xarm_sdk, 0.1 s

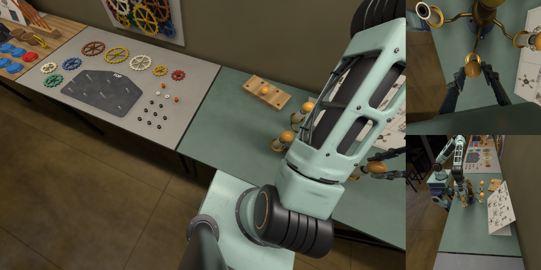R 332 -325 186, 0 0 -100, 98 18 1, 45. Base. Camera -24 161 682, 40 18 -90, 42 -91 0
arm.set_servo_cartesian([332.3, -325.3, 186.5, 179.7, -0.1, 100.5])
arm.set_gripper_position(279)
base.move(0.0, 0.0, 0.0)

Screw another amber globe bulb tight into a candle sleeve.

arm.set_servo_cartesian([332.9, -325.9, 185.2, 179.7, -0.1, 100.5])
arm.set_gripper_position(343)
base.move(-0.1, -0.1, 0.0)
